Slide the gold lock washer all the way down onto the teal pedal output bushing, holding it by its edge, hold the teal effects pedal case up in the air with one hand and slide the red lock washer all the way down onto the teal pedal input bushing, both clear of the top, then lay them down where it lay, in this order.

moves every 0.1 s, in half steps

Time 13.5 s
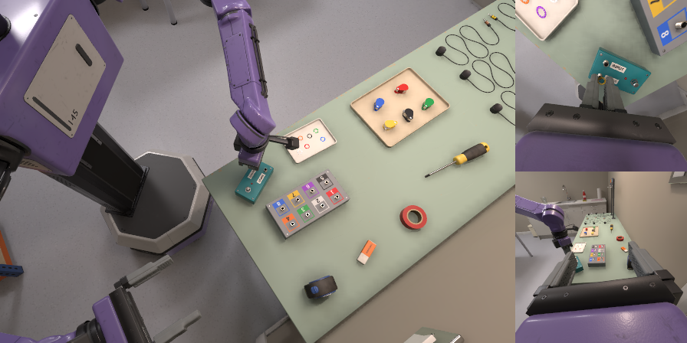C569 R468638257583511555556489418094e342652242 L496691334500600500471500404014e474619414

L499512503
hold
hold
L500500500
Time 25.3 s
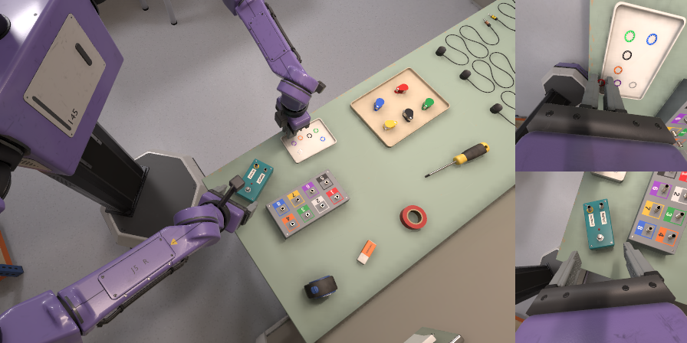C569 R486686309528582550587500451078e414600235 L520701363500600500548500412015e473626429

L498506501
L500506500
L500504500
L500504500
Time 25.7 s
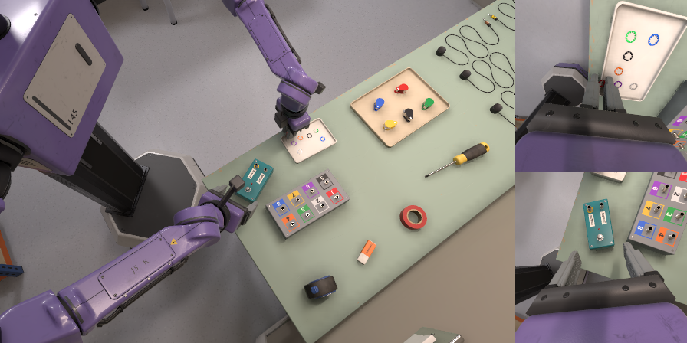C569 R486686309528582550587500451078e414600235 L520702363500600500548500412014e473626429

hold
hold
L500500500
hold
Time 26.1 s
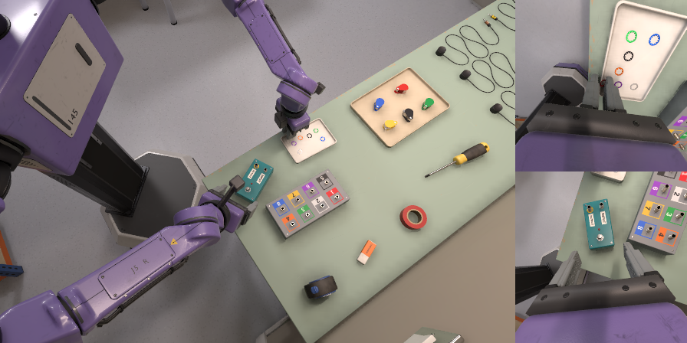C569 R486686309528582550587500451078e414600235 L520703363500600500548500412014e473626429

hold
L500496500
L500494500
L501492497
L502494495
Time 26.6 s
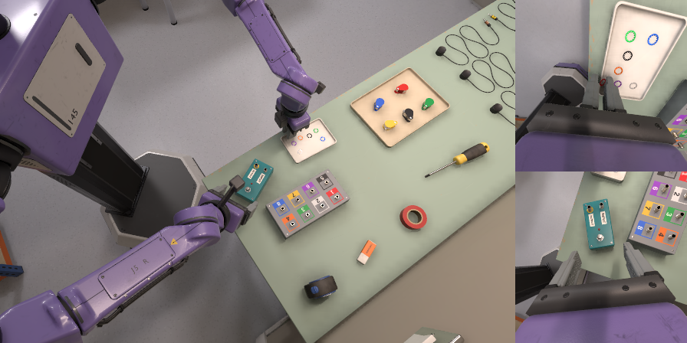C569 R486686309528582550587500451078e414600235 L520702363500600500548500412014e473626429

hold
L503500496
hold
hold
hold
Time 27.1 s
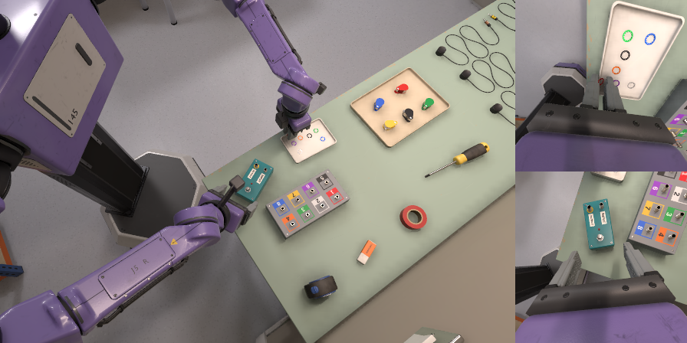C569 R486686309528582550587500451078e414600235 L521702362500600500548500412014e473626428

L499500498500500500497
hold
L500500500500500500497
hold
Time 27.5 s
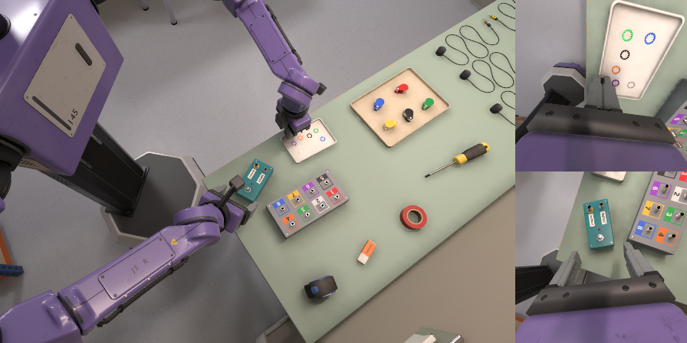C569 R486686309528582550587500451078e414600235 L521702362500600500548500412005e473626428

L500500500500500500497
hold
hold
hold
L500496500
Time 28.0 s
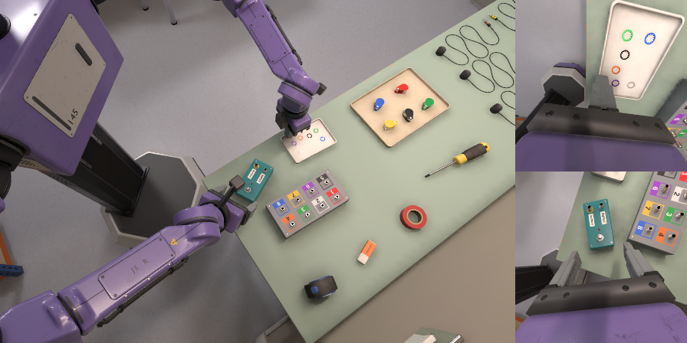C569 R486686309528582550587500451078e414600235 L521702362500600500548500412000e473626428

L500492500
L500490500
L502490499
hold
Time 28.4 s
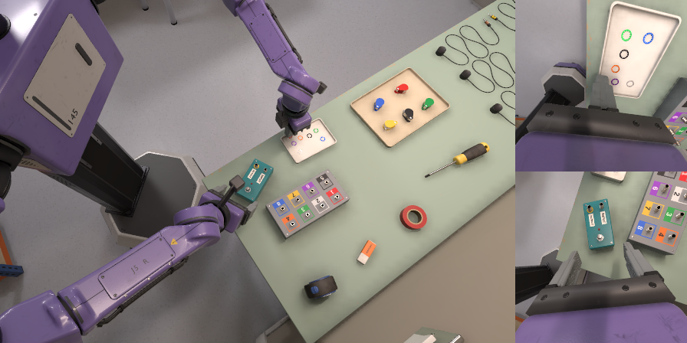C569 R486686309528582550587500451078e414600235 L521700362500600500548500412000e473625428

hold
hold
L499500498500510500518
L499500498500522500500
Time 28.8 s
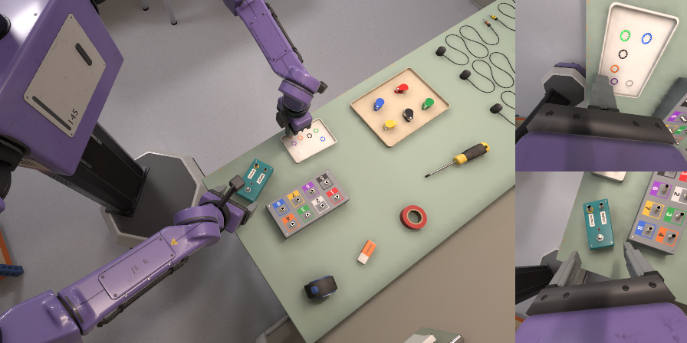C569 R486686309528582550587500451078e414600235 L521700362500600500547500412012e473625428

L499500498500534500500
L501500497500542500500
L501500497500546500500
L501500497500548500500
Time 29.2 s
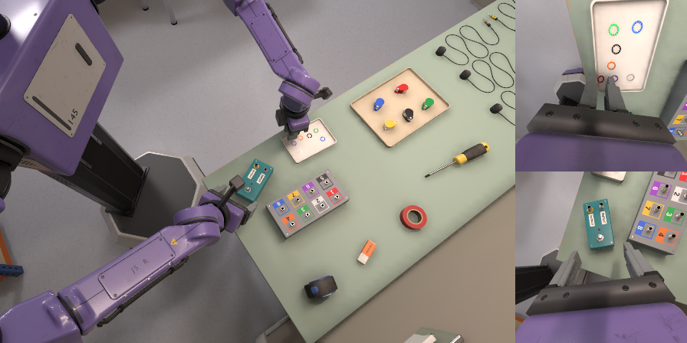C569 R486686309528582550587500451078e414600235 L521700361500600500524500403018e474624427

L501500497500546500500
L501500497500546500500
L501500497500546500500
L501500497500546500500
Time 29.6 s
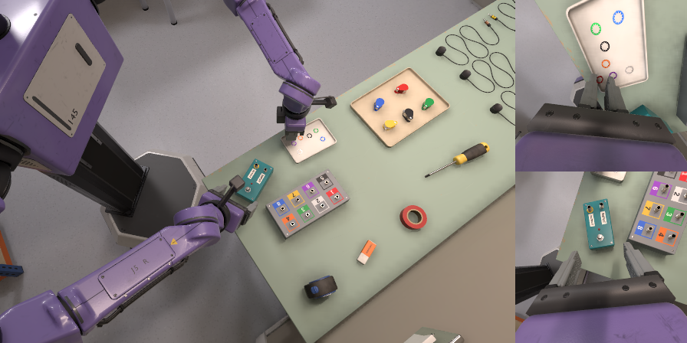C569 R486686309528582550587500451078e414600235 L521700361500600500499500400018e474623426

L501500497500546500500
L501500497500546500500
L501500497500546500500
L501500497500546500500
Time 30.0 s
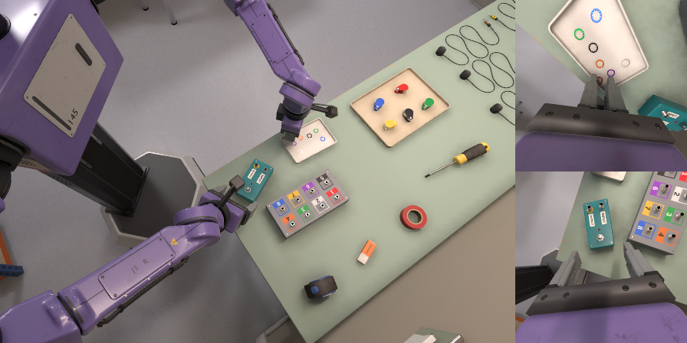C569 R486686309528582550587500451078e414600235 L521700360500600500470500405018e474623425

L501500497500546500500
L499502498500546500500
L500502500498546501500
L500502500498546501500
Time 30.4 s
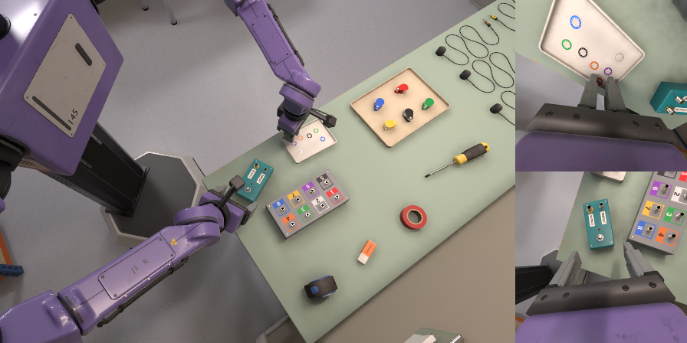C569 R486686309528582550587500451078e414600235 L521700360500600500441500420018e474622425

L502500499499546498500
L501500497499546498500
L500500496500542500500
L501500497500538500500
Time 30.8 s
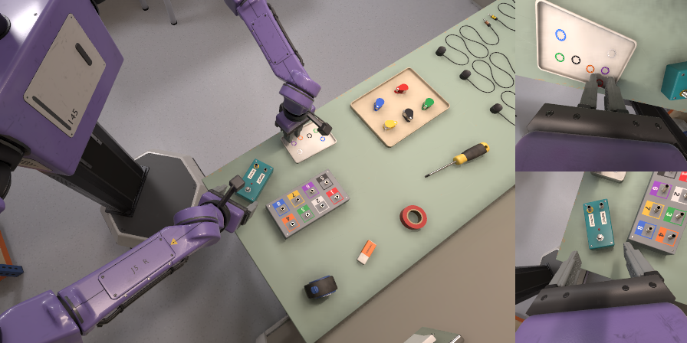C569 R486686309528582550587500451078e414600235 L522701359500600500420500440018e474621424

L501500497500528500500
L500500500500518500500
hold
hold
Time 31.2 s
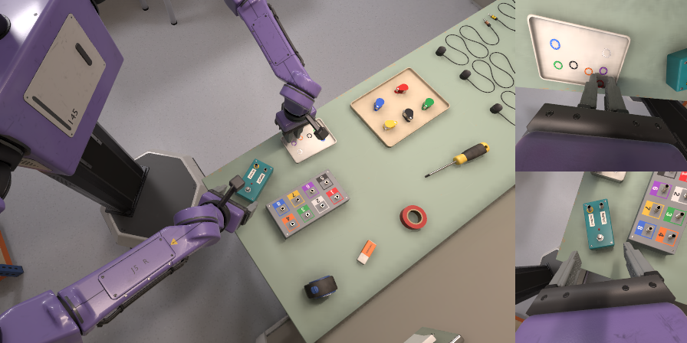C569 R486686309528582550587500451078e414600235 L522701359500600500413500451018e474621424

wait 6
L500502500
L502504499
L502506499
L502508499
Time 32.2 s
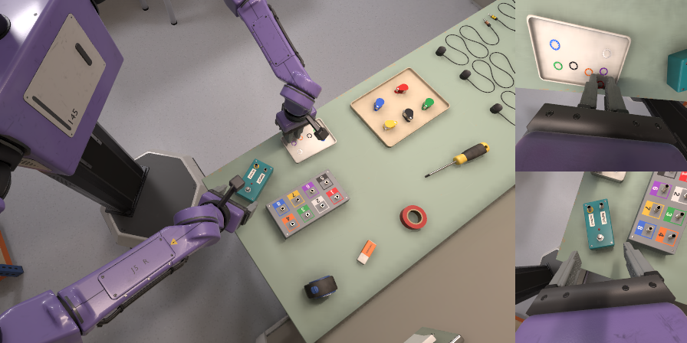C569 R486686309528582550587500451078e414600235 L522701359500600500413500451018e474621423

L500508500
L500508500
L500508500
hold
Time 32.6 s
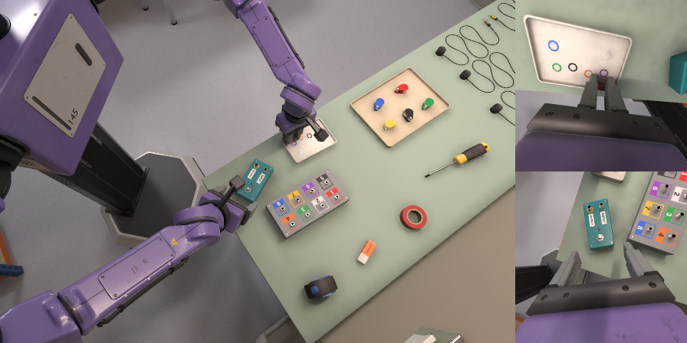C569 R486686309528582550587500451078e414600235 L522703359500600500413500451018e474622423

hold
L498502501
hold
hold
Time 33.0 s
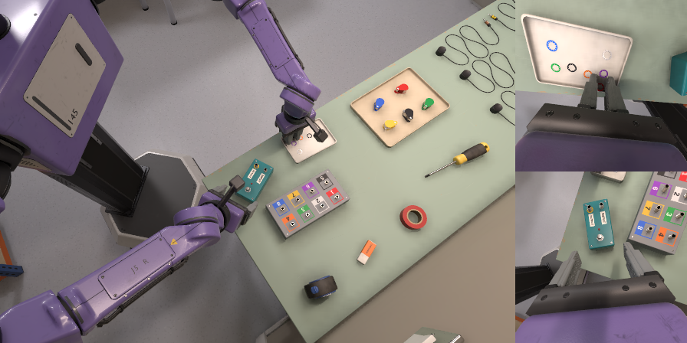C569 R486686309528582550587500451078e414600235 L522703359500600500413500451018e474622423

hold
L500500500500500500497
hold
L500500500500500500497
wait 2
L500498500500500500496
L500498500500500500509
hold
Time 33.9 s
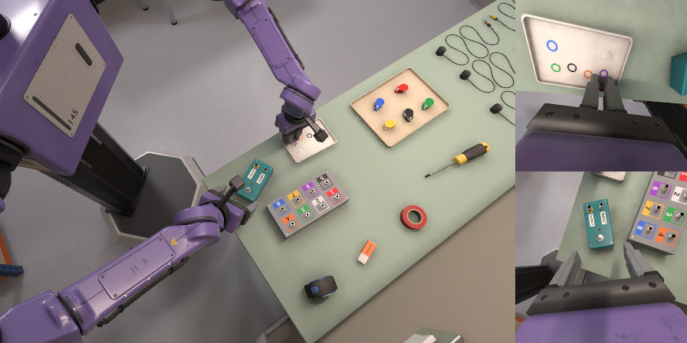C569 R486686309528582550587500451078e414600235 L522703359500600500413500451014e474622423

L500500500
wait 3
L500498500
L499494498
L495486489
L489480481
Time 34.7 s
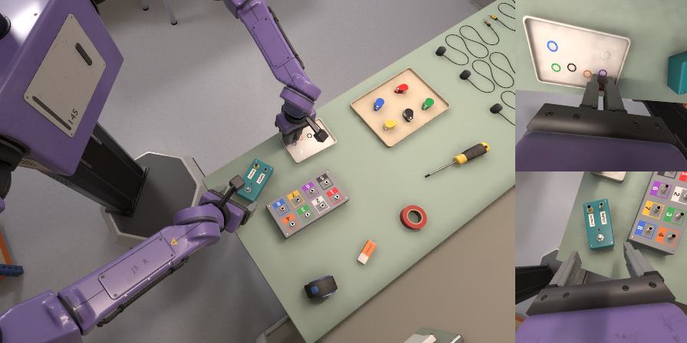C569 R486686309528582550587500451078e414600235 L522702358500600500413500451015e474622423

L481484474
L478492471
L479498474
L486502480
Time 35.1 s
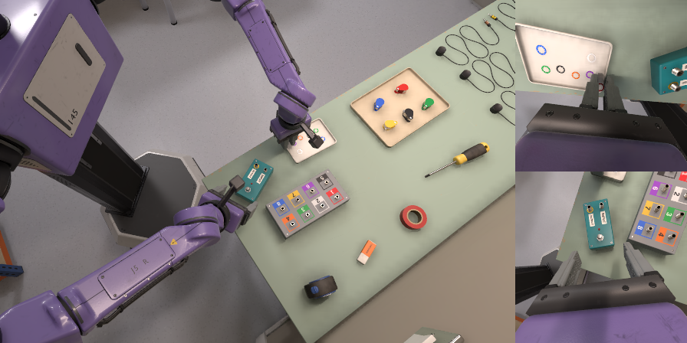C569 R486686309528582550587500451078e414600235 L518700353500600500413500451015e474621421

L493502490
hold
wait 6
L500502500
L500504500
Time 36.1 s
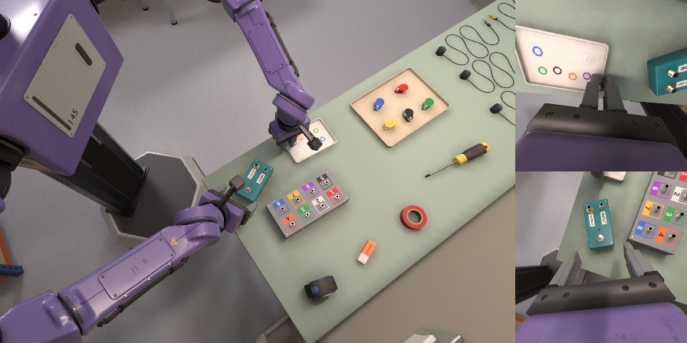C569 R486686309528582550587500451078e414600235 L518701352500600500413500451015e474621420

L500506500
hold
L500504500
hold
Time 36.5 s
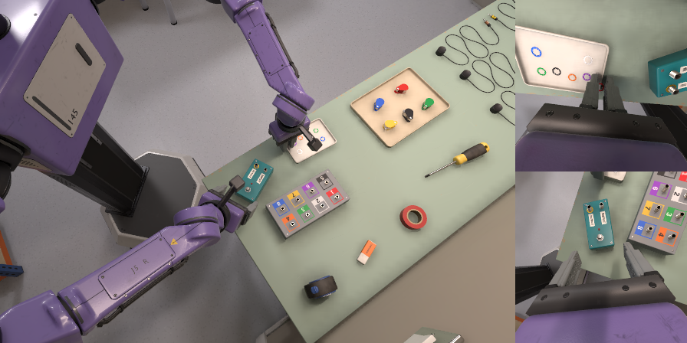C569 R486686309528582550587500451078e414600235 L518702352500600500413500451015e474622420

L500504500
hold
L500504500
hold
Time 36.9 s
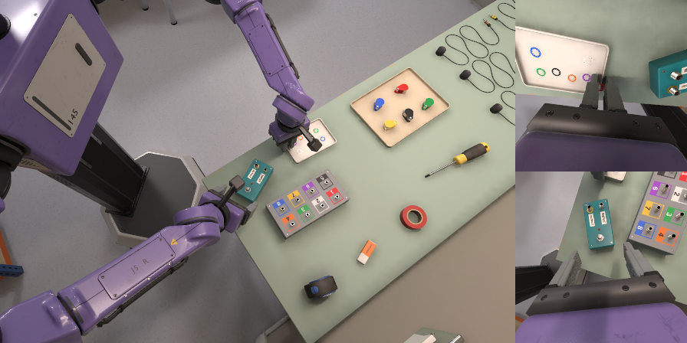C569 R486686309528582550587500451078e414600235 L518702352500600500413500451015e474622420

hold
hold
hold
hold
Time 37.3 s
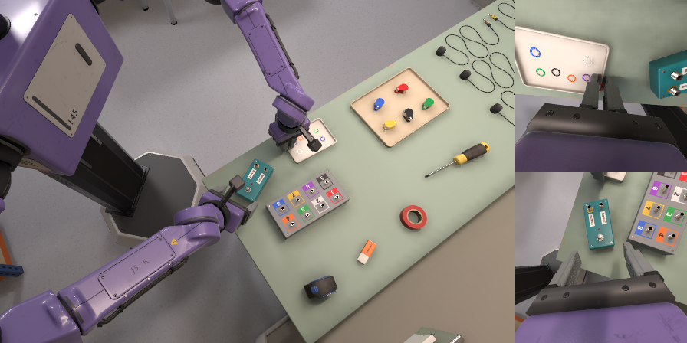C569 R486686309528582550587500451078e414600235 L518702352500600500413500451015e474622420

hold
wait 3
L498502501
hold
hold
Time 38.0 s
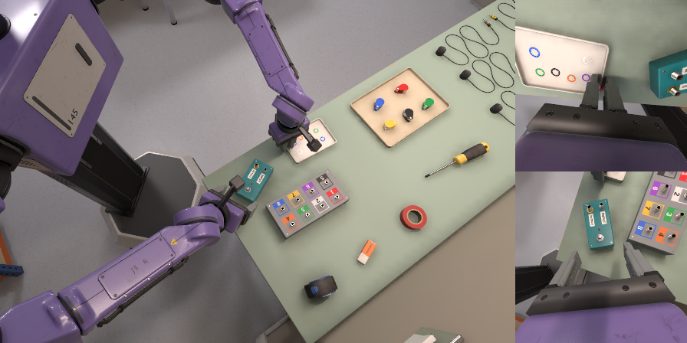C569 R486686309528582550587500451078e414600235 L517703352500600500413500451015e474622420

L500500500
hold
hold
R504518509 L500474500
R510538517 L500448500499496498500
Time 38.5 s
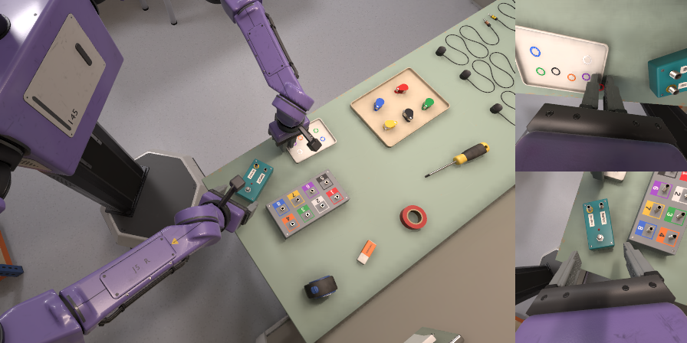C569 R487688310528582550587500451078e414600235 L517700352500600500413500451015e474622420

R515556528 L502428499496486495500
R519560531 L502430499493472494500
R516556530 L503444496490464493500
R514546525 L503460496489460492500
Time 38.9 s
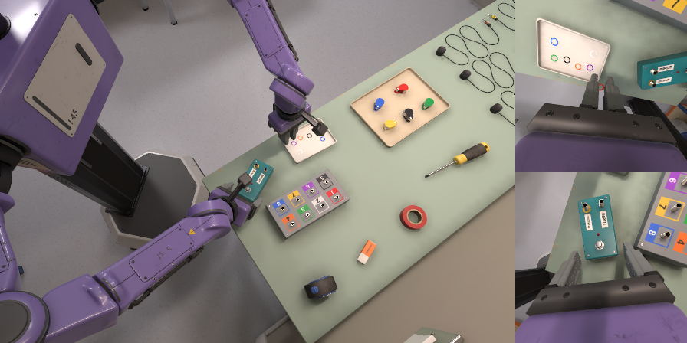C569 R489697314528582550587500451078e423604240 L518690352504600496421501439015e474616424

R509530515 L502472499489460492500
R507518510 L502476499489460490500
R503508505 L502476499489462492500e498504523
L504478498491462491500
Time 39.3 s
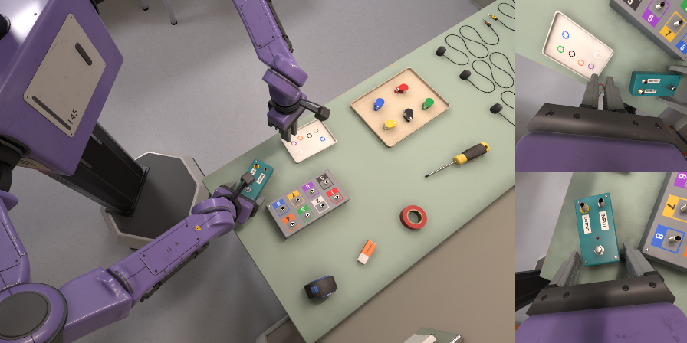C569 R491701317528582550587500451078e426607242 L518684352512599491440500420015e473615429

L504480498492466493500
R500502500 L502486499492472493500
L502488499496480495500
L500492500496488497500
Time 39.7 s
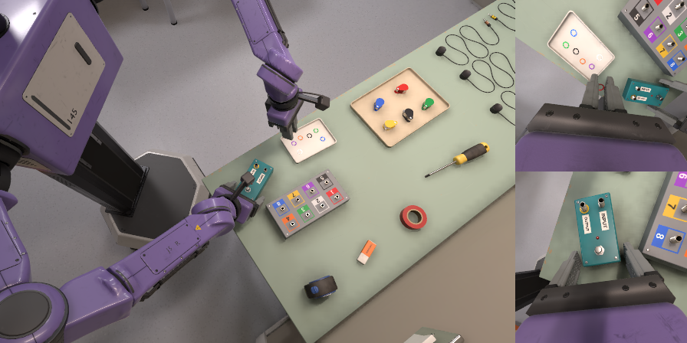C569 R491702317528582550587500451078e427606243 L519682352518598490455499411015e473615432

L500496500499494498500
hold
hold
hold
R500500500500500500460
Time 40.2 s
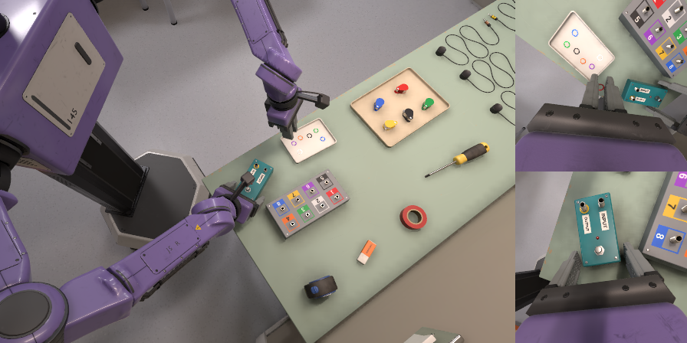C569 R491702317528582550587500451078e427606243 L519681352518598490456499410015e473615432

R500500500500500500460
R500500500500500500460
R500500500500500500490
R500500500500500500490
R500500500500500500490
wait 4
R500480500 L497488495498490501500
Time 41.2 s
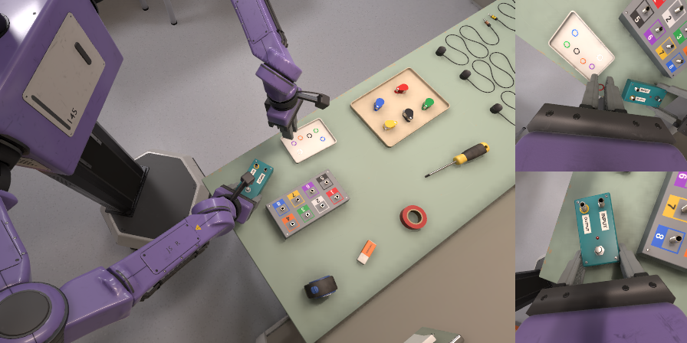C569 R491702317529582550587500451060e427606243 L519681352518598490456499410015e473615432

R498458501500502500500 L494478487496480502500
R498436501500508500500 L489464481495468503500
R493428503500516500500 L485458476495462503500
R492432506500524500500 L484454474492458502500
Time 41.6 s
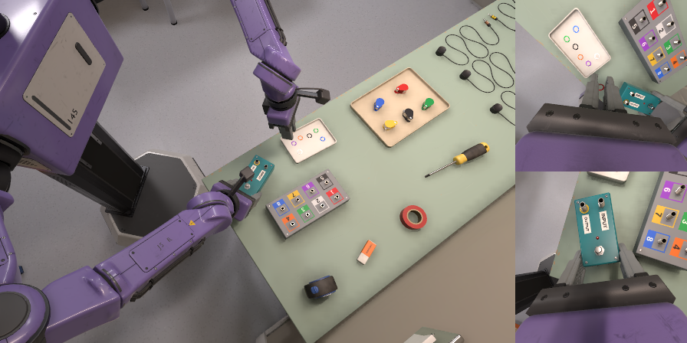C569 R490693317530582549585500447060e424599242 L517676349519598490472496404015e473613430

R491440509502528499500e492406539 L484456474493458503500
R493458508502528499500e498410552 L485460476493458503500
R494470505500524500500 L485462476494458505500
R495482503500516500500 L485466476496458506500
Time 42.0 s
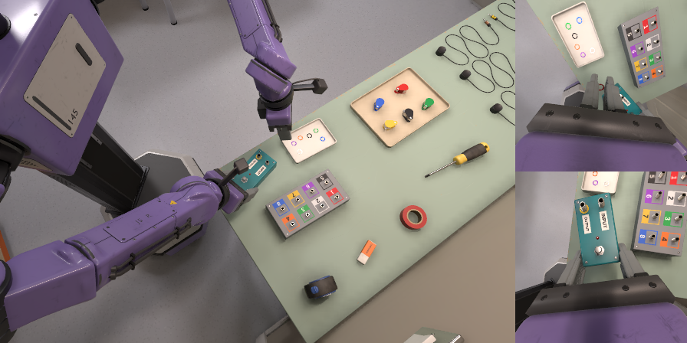C569 R489684318539582543575500433060e423584250 L515669344520598491498491400015e473610427

R495488503500510500500 L484470474497458508500
L484474474497458508500
L483478473497458508500
R500498500502500499500 L485484476498458510500
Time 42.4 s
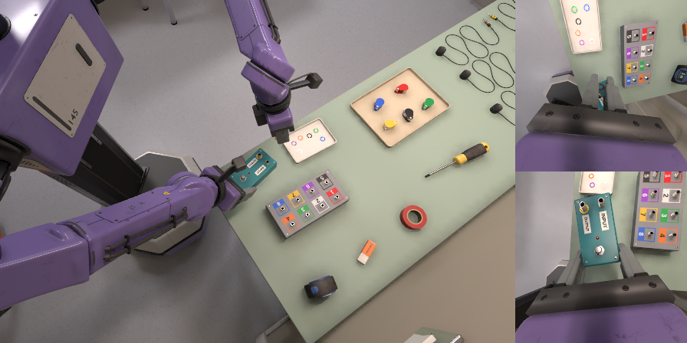C569 R488683318540582541572500430060e423579255 L512664339517598494525490404015e474608422

L483490477499458512500
L483496477500458513500
L482500475500458513500
L482506475500460513500
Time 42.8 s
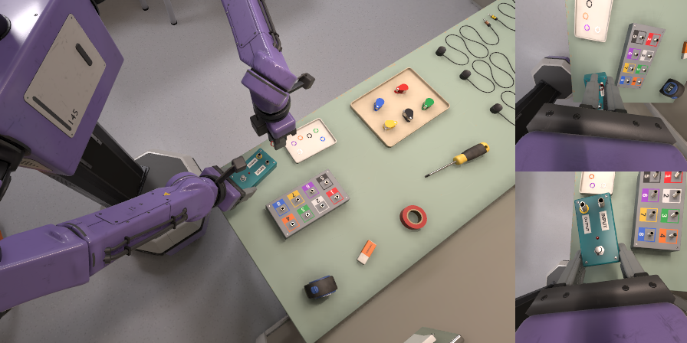C569 R488683318540582541572500430060e423579254 L509662335510599497551492414015e474608415

L483512477500460513500
L484526481502466514500
L487536486503472512500
L491538491502484508500
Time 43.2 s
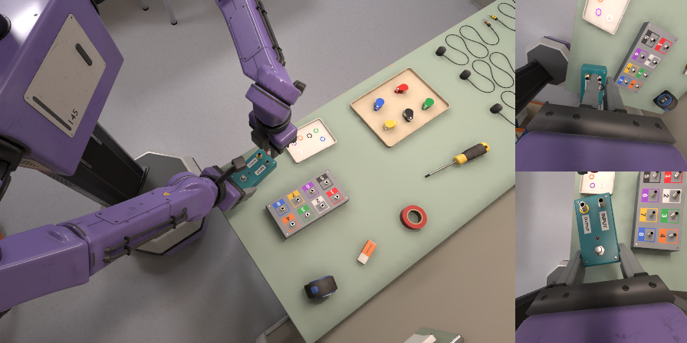C569 R488683318540582541572500430060e423579254 L506665332503600499567497426015e474611410

L496530495502492504500
hold
L498506501
hold
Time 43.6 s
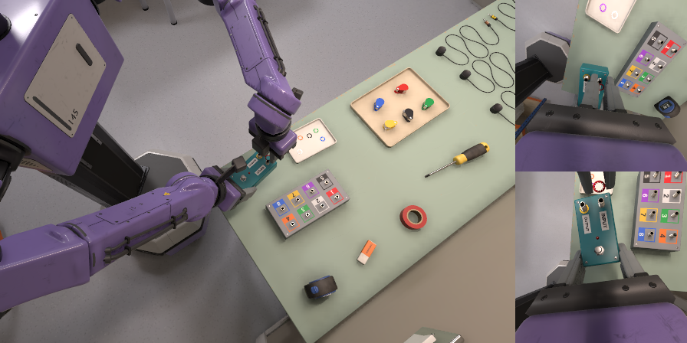C569 R488683318540582541572500430060e423579254 L506670331500600500571500430015e474613408

hold
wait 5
L500510500
L499520498
L497524499
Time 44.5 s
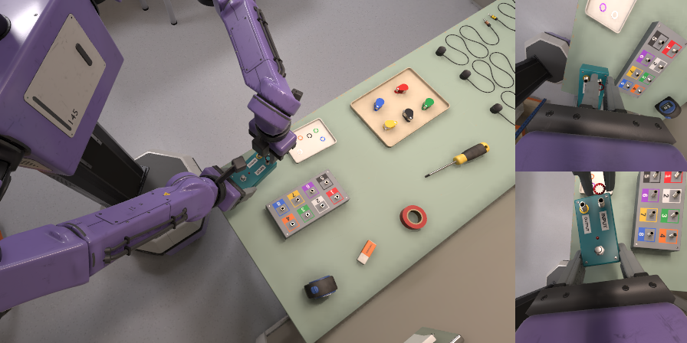C569 R488683318540582541572500430060e423579254 L506672331500600500571500430015e474614408

L497520499
L497512499
hold
hold
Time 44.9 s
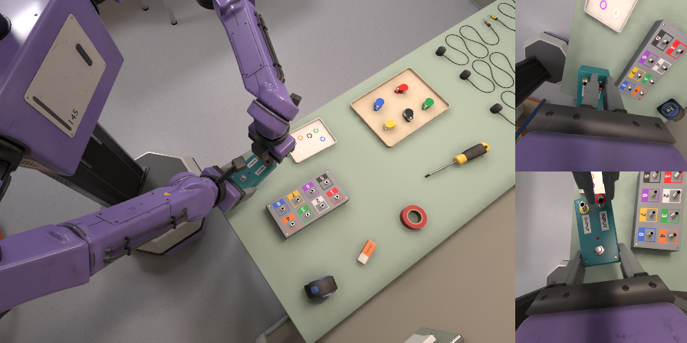C569 R488683318540582541572500430060e423579254 L505675330500600500571500430015e474615408

L500500500
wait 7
L498502501
L500504500
hold
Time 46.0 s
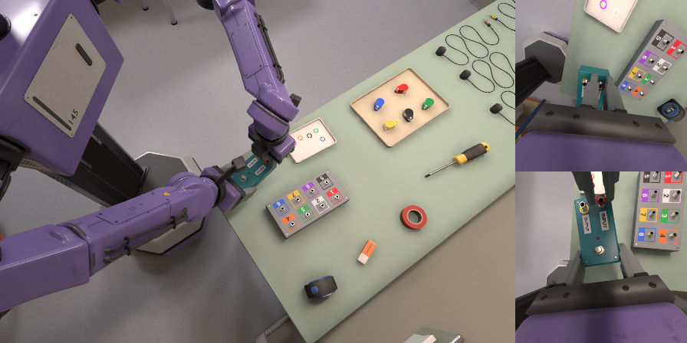C569 R488683318540582541572500430060e423579254 L505675330500600500571500430015e474616408

hold
L499500503
hold
hold
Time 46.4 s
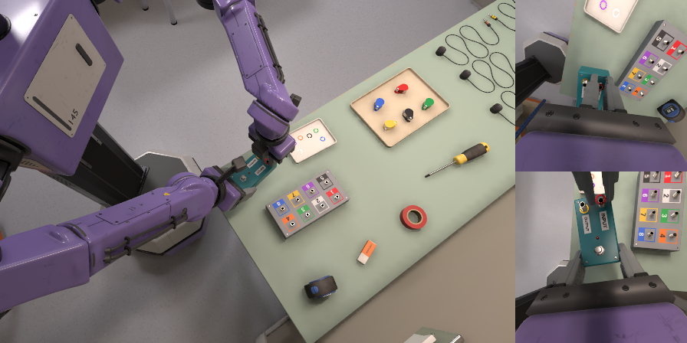C569 R488683318540582541572500430060e423579254 L505675331500600500571500430015e474616408

hold
L499500498
L499502498
hold
hold
